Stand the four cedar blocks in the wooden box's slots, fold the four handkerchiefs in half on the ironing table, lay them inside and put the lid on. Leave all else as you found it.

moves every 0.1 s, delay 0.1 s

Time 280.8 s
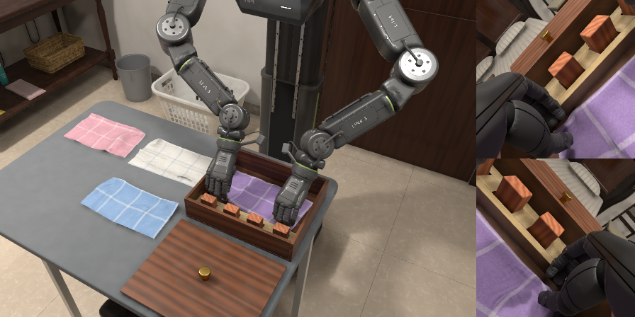C542 R493704445497600492465492407017t513525605i518554605m504554605r490554602l477556592e459629525 L530704425495600494561508579016t513475604i517447605m504447605r489446602l477445592e608630476

R497492496496500501500 L497492496496500503500
R497489496496500501500 L497490496
R497485496 L497486496498500501500
R497482498 L497482497
R498479499 L498478499
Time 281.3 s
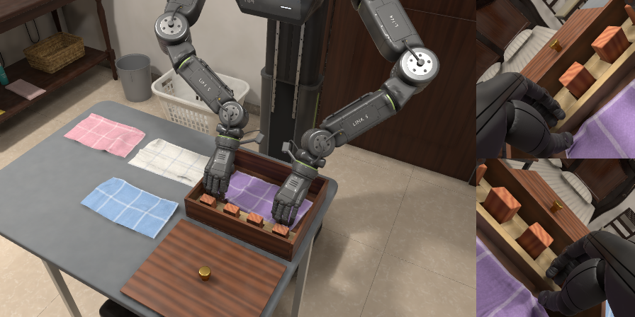C542 R492699443495599487466486407017t513525605i518554605m504554605r490554602l477556592e457628524 L529700422492599489561513578016t513475604i517447605m504447605r489446602l477445592e609629476

R499477500 L499476501e504487494
R500477501 L500477501
R500479502 L500480501
R499486502 L499487502
Re499494497
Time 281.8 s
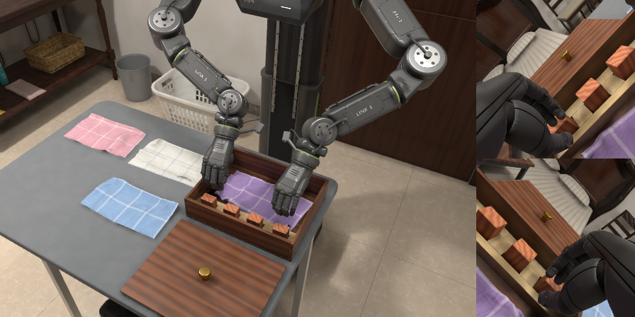C542 R492690442495599487466486407017t513525605i518554605m504554605r490554602l477556592e454624524 L528690422492599489561513578016t513475604i517447605m504447605r489446602l477445592e611625474

hold
L500499501
hold
Rt500498500i500502500m500502500r500502500l500502500 L499499502t500503500i500496500m500496500r500496500l500496500
R494499502t500492500i500508500m500508500r500508500l500508500 L494498503t500508500i500491500m500491500r500491500l500491500
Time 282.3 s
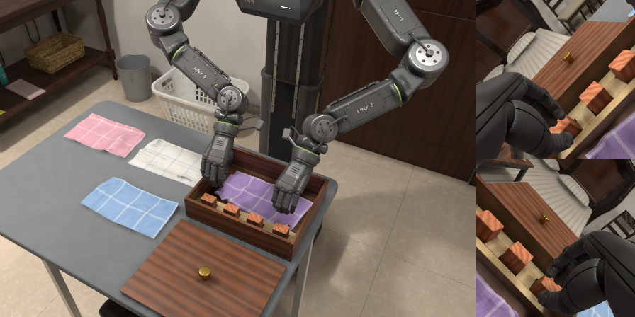C542 R491689442495599487466486407017t513524605i518554605m504554605r490555602l477556592e453622523 L528689422492599489561513578018t513476604i517446605m504446605r489445602l477444592e611624474

R487498504t500491500i500509500m500509500r500509500l500509500 L487497504t500509500i500491500m500491500r500491500l500491500
R477497505501500499500 L477497505
R469496507 L468496506501501500500
R460496508502500499500 L460495508501501499500
R454495509e471490515 L454494509501501499500
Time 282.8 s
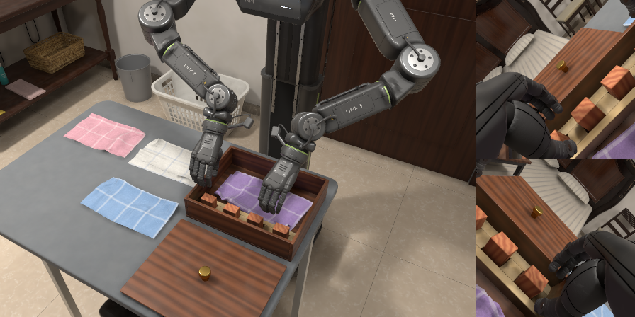C542 R481688444496599488466488407035t512516605i518563605m504563605r490563602l477565592e446621527 L518688423492599490561512578035t513485604i517437605m504437605r489437602l477435592e603627472

R451495510502500499500e470488516 L451495510501501499500
R450496512e471488518 L450496512501500499500
R450498514502500499500 L451497514501500499500
R450499516 L451498516501500499500e455506497
R451500518502500499500 L451499517501500499500e454505498
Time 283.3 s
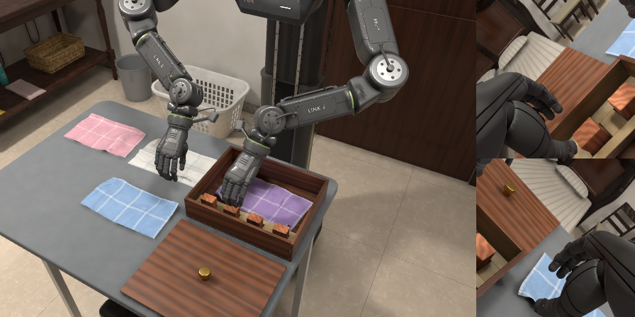C542 R459687449497600491466491407035t512516605i518563605m504563605r490564602l477565592e432616536 L495687429494600493562509578035t513485604i517437605m504437605r489436602l477435592e585632470

R452500518 L451500518501500499500
R451500518502500500500 L452500518501500499500
R451500518502500500500e482490520 L452500518501500499500
R452501518e484489518 L452500518
R453502518502501499500 L453502518501500499500
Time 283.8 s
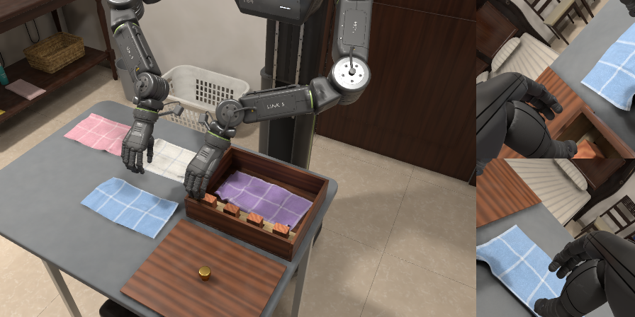C542 R436688457498600494466493406035t512516605i518563605m504563605r490564602l477565592e422612547 L473688436496600495562507578035t513485604i517437605m504437605r489436602l477435592e563634472

R457507516 L458507517501500499500
R463513515502500499500 L463513515502500499500
R472519513502500500500 L472518512
R479520510502500500500 L480520510502500499500
R486518507502500500500 L487518508
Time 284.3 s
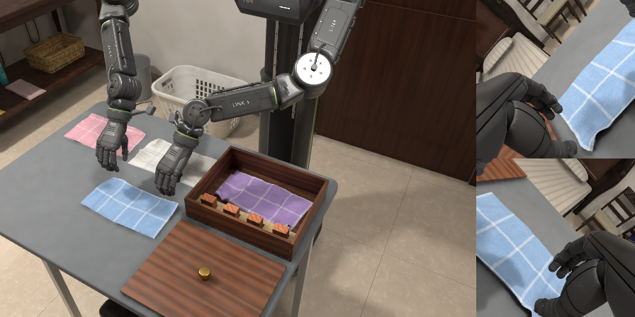C542 R420694463500600497465497406035t512516605i518563605m504563605r490564602l477565592e420613552 L457694442498600498562503578035t513485604i517437605m504437605r489436602l477435592e545634479

R491514505 L492514506
R496508503 L496508504
L499503502
hold
hold
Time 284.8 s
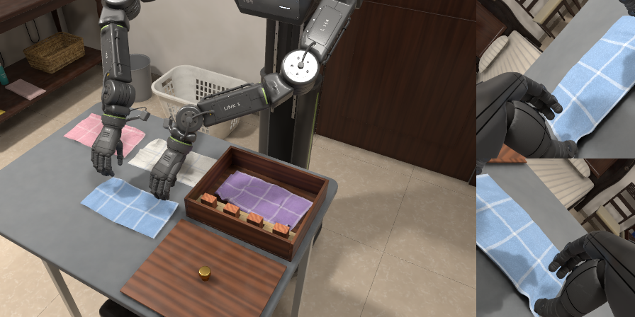C542 R417698465500600498465498406035t512516605i518563605m504563605r490564602l477565592e420614551 L454698444498600498562502578035t513485604i517437605m504437605r489436602l477435592e541635482

R502499501
hold
R503499501 L502499500
R504499501 L503498500
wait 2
L502499500
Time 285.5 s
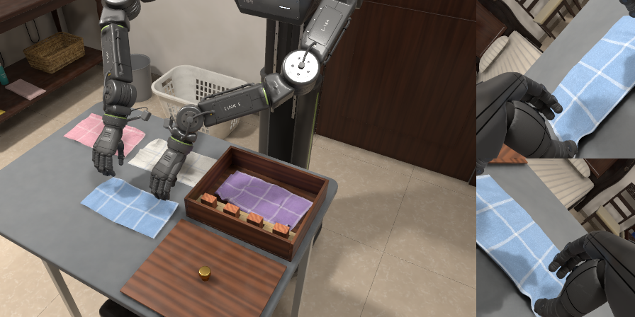C542 R418698465500600498465498406035t512516605i518563605m504563605r490564602l477565592e420614551 L455698444498600498562502578035t513485604i517437605m504437605r489436602l477435592e541635482

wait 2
R501504501 L501504501
R501509501 L502509501
R501515501501500500500 L502515502
R501517501 L502519502e488498507
R501519501 L502520502e485496506
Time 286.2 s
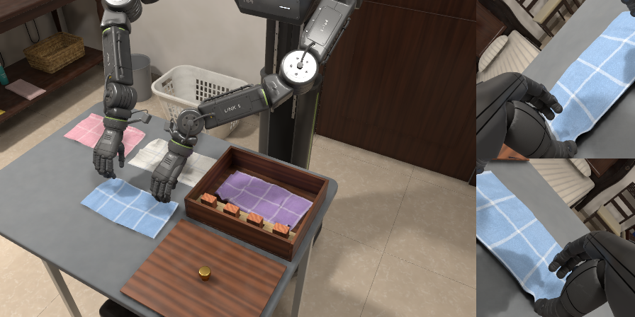C542 R418702465500600498465499406035t512516605i518563605m504563605r490564602l477565592e422617550 L454702444498600498562502578035t513485604i517437605m504437605r489436602l477435592e539635484

R501518501 L502518501500500500500e484495507
R501515501500501501500 L501514501e485496508
R502510501 L502510501
R502506501 L502505501
hold
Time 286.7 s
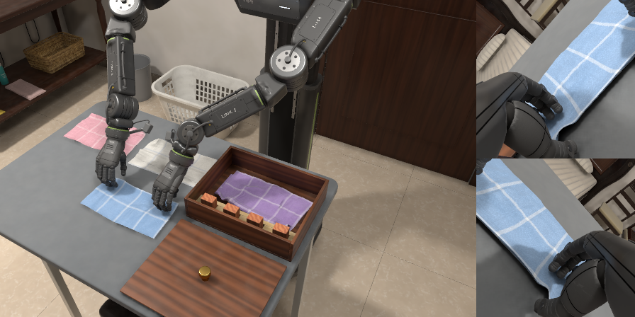C542 R417709465499600499465499406035t512516605i518563605m504563605r490564602l477565592e425621548 L454709444499600498562502578035t513485604i517437605m504437605r489436602l477435592e534634487

hold
hold
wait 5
L502499502
R501500501 L502501502
R501502501 L502502501
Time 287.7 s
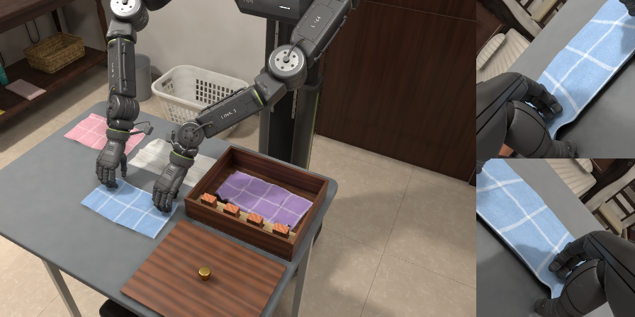C542 R417710465499600499465499407035t512516605i518563605m504563605r490564602l477565592e426622548 L454710444499600498562502578035t513485604i517437605m504437605r489436602l477435592e534634487

R502503501 L502502501
R502503501 L502502501
L502503501
hold
hold
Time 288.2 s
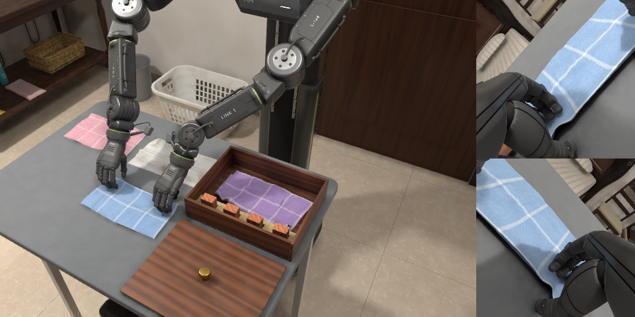C542 R417710465499600499465498407035t512516605i518563605m504563605r490564602l477565592e426622548 L454711444499600498562502578035t513485604i517437605m504437605r489436602l477435592e533634488

Rt501499500 L502502501m500499500
Lt500500501
Rt501499500
Rt501499500
Rm499500500
hold
R502502500t501504500i500495500m500495500r500495500l500497500 Lt500495500i500505500m500505500r500505500l500504500
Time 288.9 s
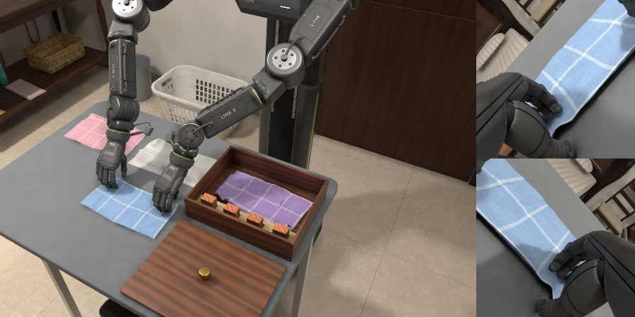C542 R417711465499600499465498406035t512516604i518563605m503563605r490564602l477565592e426622548 L454710444499600499562502578035t512484605i517437605m504436605r489436602l477435592e533634488

R501502499 L502503499
R500502498t501505500i500495500m500495500r500495500l500497500 L501502498t500494500i500505500m500505500r500505500l500504500
Rt501505500i500495500m500495500r500495500l500496500 L501502497t501494500i500505500m500505500r500505500l500505500
R499502498t500505500i500495500m500495500r500495500l500496500 L500502496t500493499i500505500m500504500r500505500l500505500
R499502498t500505500i500495500m500495500r500495500l500496500 L500503496t500492499i500505500m500505500r500505500l500505500
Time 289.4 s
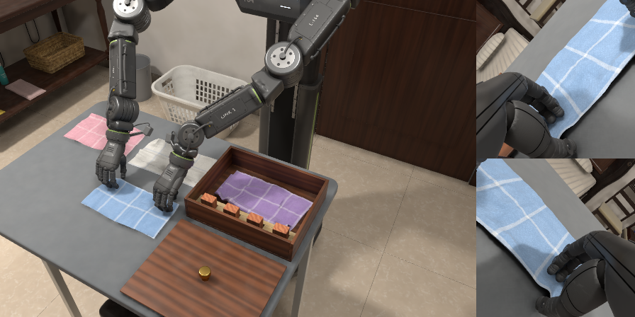C542 R417710464499600498465498406025t513520605i518557606m503556605r490555602l477559592e427622547 L454710444499600499562502578026t513483605i517445605m504444605r489445602l477442592e531633489

R499502498t500505500i500494500m500495500r500495500l500495500 L500502497t500492499i500506500m500505500r500505500l500505500
R499503498t500505500i500494500m500495500r500495500l500495500 L501502497i500505500m500505500r500505500l500505500
R500503498t500505500i500494500m500495500r500494500l500494500 L501502497t500493500i500506500m500505500r500505500l500506500
R500503499t500505500i500493500m500495500r500494500l500494500 L501502497t500495500i500506500m500505500r500505500l500506500
R500503499t500506500i500493500m500495500r500494500l500494500 Lt500494500i500506500m500505500r500505500l500506500
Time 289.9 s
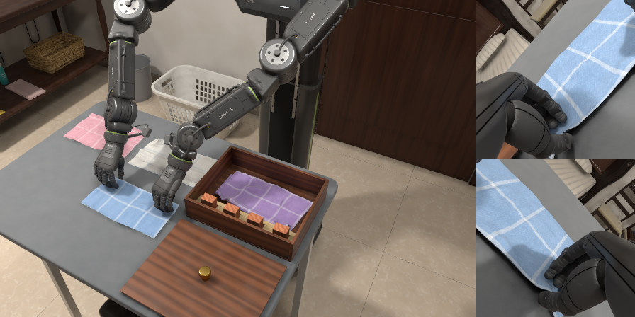C542 R416710462499600498465498406011t513526605i518550606m503549605r490547602l477551592e428622545 L453710442498600499562502578013t512477605i518452606m504452605r489452602l477451592e527632492

R499503499t500506500i500495500m500495500r500494500l500494500 Lt500492499i500507499m500505500r500505500l500506500
Rt500506500i499499499m500495500r500494500l500494500 L503502499t500492499i500507498m500505500r500505500l500506500
Rt500506500m500494500r500495500l500494499 Lt500493500i500503499m500505500r500505500l501506500
Rt500506500m500494500l501494499 Lm500505500r500505500
Rt500507500m500499500 Lt500496499
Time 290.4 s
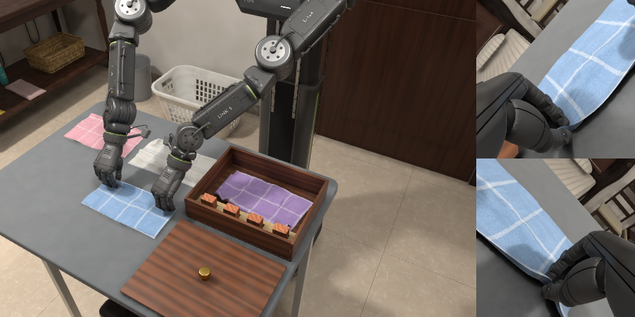C542 R416710462499600498465498406000t513532606i517547606m503542606r489539603l476542592e428622544 L453710442498600498562502578002t513471606i518457605m503458606r489460603l477459592e526631493

Rt500508499i500499500m501498499 L503503500t501481493i499509497m500505497
Rt501519493i500491497m501494497 Lt503468485i498517493m501509495
Rt503533484i499482493m501488495 Lt505460476i497521488m501512493
R501503501t505542475i499478490m501485493 Li497520489
hold
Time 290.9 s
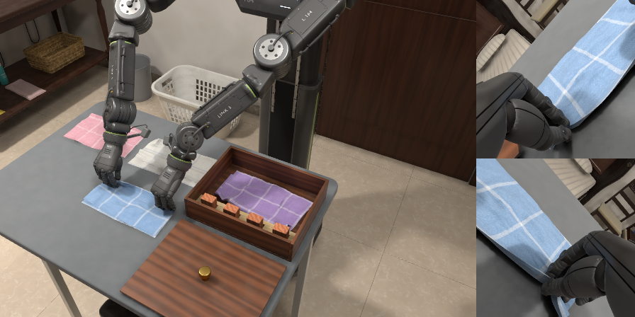C542 R416710462499600498465498406000t514536606i519545605m504542606r489539603l477540591e428622544 L453710442498600498562503578000t514469605i518459605m504459605r489462602l477460592e524631494

hold
Ri498478489
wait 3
R501500502500500500500 L503498500
R501496503499500500500 L503495500499500500500
R502492503498500501500m501486492 L503490501499500501500
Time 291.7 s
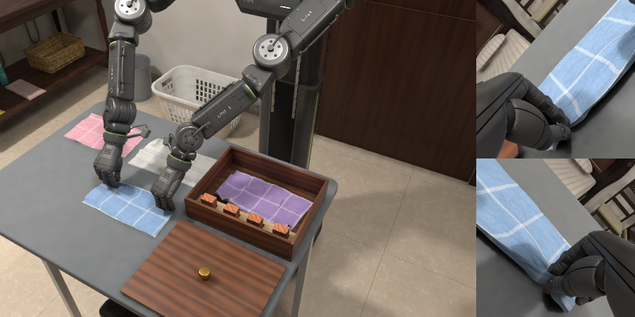C542 R416710462499600498465498406000t513538605i518546606m504542606r489539603l477540591e428622545 L453710441499600498562502578000t514469605i518458605m504460605r489462602l477460592e527631492

R503486503497500501500 L504485502498500502500
R504481504496499501500 L504480504498500502500t504462477
R504477504496499501500m502486492 L504477504497499502500
R503475504496500501500 L503474504497499502500e517495482
R504473503497500501500 L503472503497500503500i496523488e516494482
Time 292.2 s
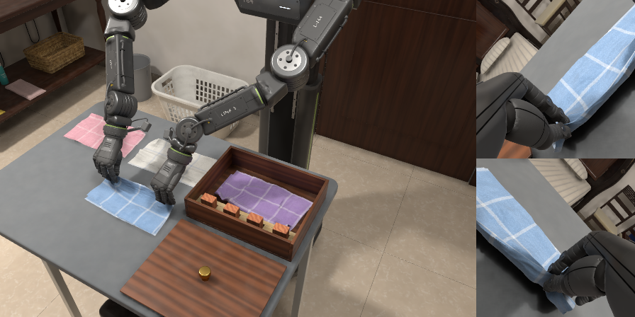C542 R417703463498600493465493406000t513539605i518547606m503541606r489539603l477540591e422619551 L453703442496600494562507578000t514466604i519457606m504461604r489462602l477460592e538632482

R503470502497500501500 L503470502e515491483
R504467502497500501500 L503467502498500502500e514490485
R505464502497500501500 L504464502498500502500
R506462502497500501500 L505462502498500502500
R509463502e491481508 L509463502498500502500
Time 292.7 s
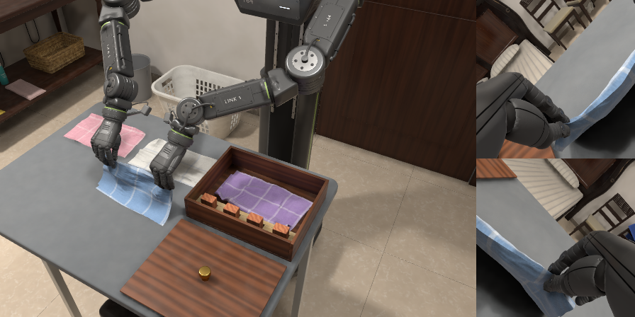C542 R418689463496599489465488407000t513539605i518547606m502541606r489539603l477540591e417613557 L454688442493599490561512578000t514466604i519457606m504461604r489462602l477460592e546628475

R512465502498500501500e493483505 L513466502
R517468501498500501500 L517468501498500501500
R522470501 L521470501
R526473502499500500500 L526473501499500501500
R529475501499500500500 L530475501
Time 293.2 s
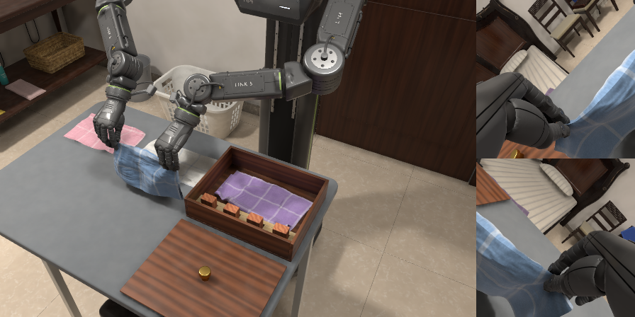C542 R424674464495599486465485407000t513539605i518547606m502541606r489539603l477540591e414607560 L460674443491599488561515578000t514466604i519457606m504461604r489462602l477460592e556624468

R533477501 L533478501e532491488
R535480501 L534480501499500500500e533490489
R537483500499500500500 L536484500
R537486500 L537486500
R538489500e507500484 L538489500
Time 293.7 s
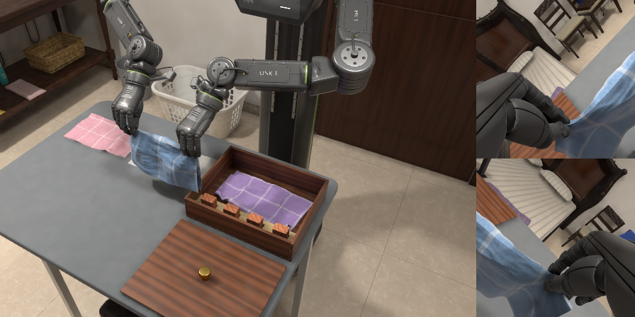C542 R439665464495599484465483408000t513539605i518547606m502541606r489539603l477540591e415606557 L475664443490599486561517578000t514466604i519457606m504461604r489462602l477460592e572621463

R538492500e508499482 L539492500
R539495499500499500500 L539496499
R540497499 L540498499
R540499499 L540499499
R540499499 L540499499
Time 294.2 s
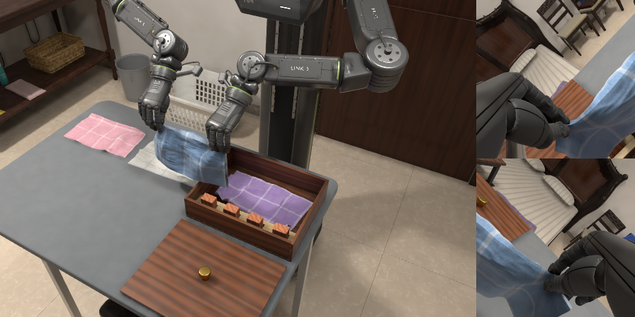C542 R456662463495599484466483408000t513539605i518547606m502541606r489539603l477540591e420607549 L492662442490599486561517578000t514466604i519457606m504461604r489462602l477460592e589618464

R540499499e517505476 L540500499500500500500e538490506
R541499499e518503475 L540500499
R540500499 L540500499
R540500499 L539500500
R538499500e521498475 L538499500
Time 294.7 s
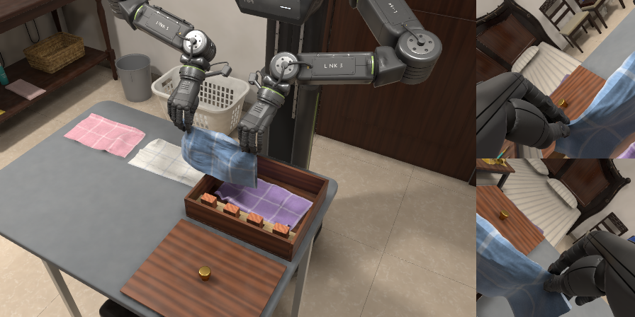C542 R474662462494599484466483408000t513539605i518547606m502541606r489539603l477540591e428610538 L511662441490599486561517578000t514466604i519457606m504461604r489462602l477460592e607614467

R537499500e521486473 L537499500
R534500501e522482473 L535500501
R533500502e523483475 L533501502
R530501504e521486479 L530501504
R528501505e522486480 L528502506
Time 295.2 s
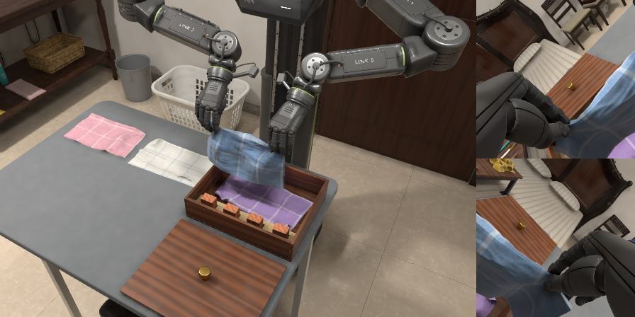C542 R491662461494599484466483408000t513539605i518547606m502541606r489539603l477540591e438603526 L527662441490599486561517578000t514466604i519457606m504461604r489462602l477460592e621608474

R526502507e521485482 L526502507
R524502508e520485484 L524503507
R522503508500499500500e520488486 L522504508
R519505508e520488487 L519505508
R515507508e516491490 L514507508
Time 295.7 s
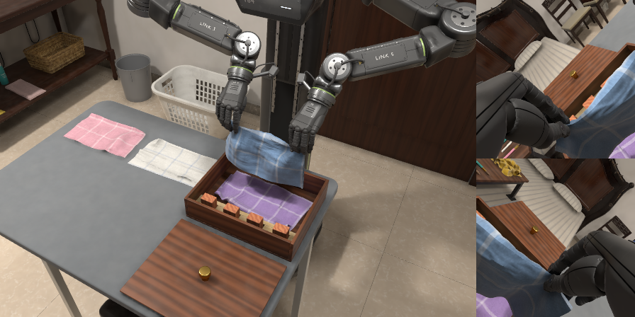C542 R502664464494599484466483407000t513539605i518547606m502541606r489539603l477540591e447597519 L538664444490599486561517578000t514466604i519457606m504461604r489462602l477460592e630604480

R511509509e514495492 L510509509501500500500
R507510509501500500500e510501495 L507510509
R505511509e507505497 L505510509501500499500
R503510508501500499500 L504510508
R503509507 L503509507
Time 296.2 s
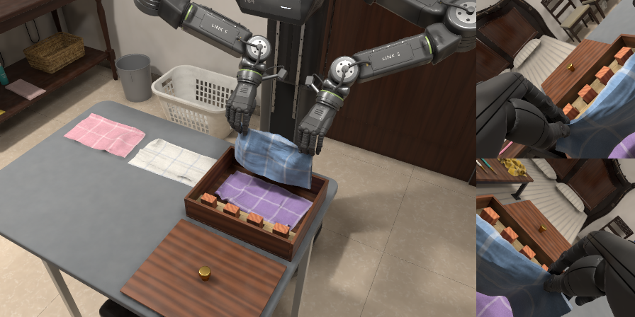C542 R506668467494599485467484407000t513539605i518547606m502541606r489539603l477540591e451597517 L543668447490599488561516578000t514466604i519457606m504461604r489462602l477460592e632604482

R502508506 L503508506
R502506506 L502506505
R501504504 L501504504
hold
L500500502
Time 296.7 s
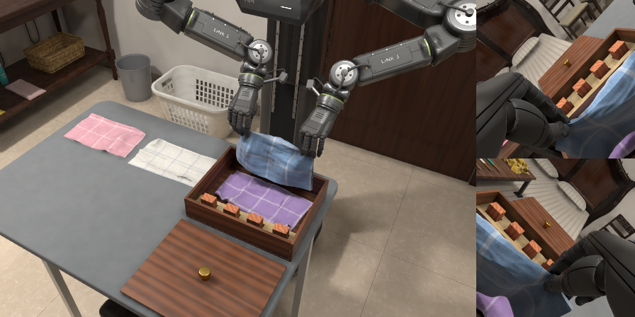C542 R507672469495599485466484407000t513539605i518547606m502541606r489539603l477540591e451600517 L544671449491599488561515578000t514466604i519457606m504461604r489462602l477460592e632605483

hold
hold
hold
hold
R498499502 L498499502
